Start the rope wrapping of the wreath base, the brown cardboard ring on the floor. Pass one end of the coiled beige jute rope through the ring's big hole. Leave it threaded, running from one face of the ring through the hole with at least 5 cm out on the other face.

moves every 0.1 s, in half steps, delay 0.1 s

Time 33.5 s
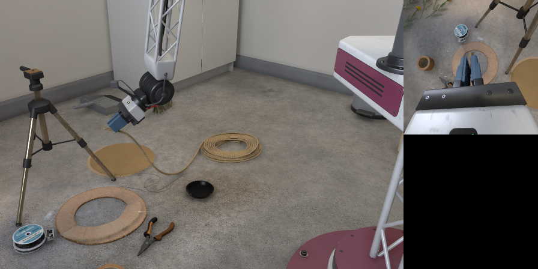C527 R429638534426559467459500591006e500458525

hold
R498500498
hold
R500500500
hold
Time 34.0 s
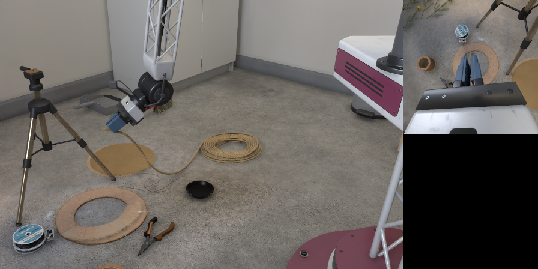C527 R429638533427559466458500591006e499458525

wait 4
R488520488e483518495
R472540473
R460560461
R451570457500500502500
R447578452
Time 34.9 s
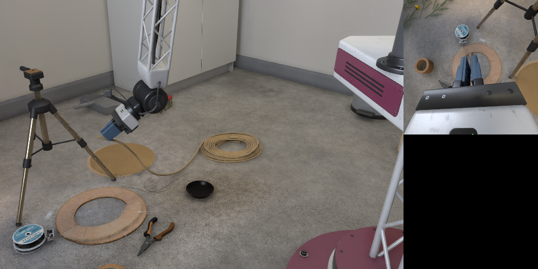C527 R422648527427559466458500591006e492470520

R446578450
R446578450500500502500
R446580450
R448580450
R449582455500502502500
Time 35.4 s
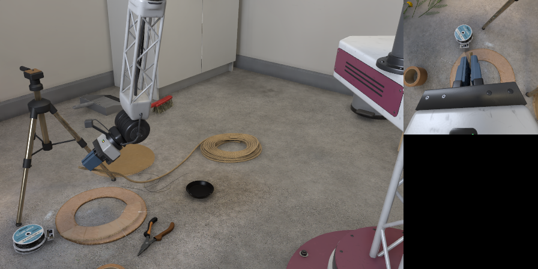C527 R407669514426558465458500591006e484493508

R453588457
R460592463
R467594468
R470596476
R468584488
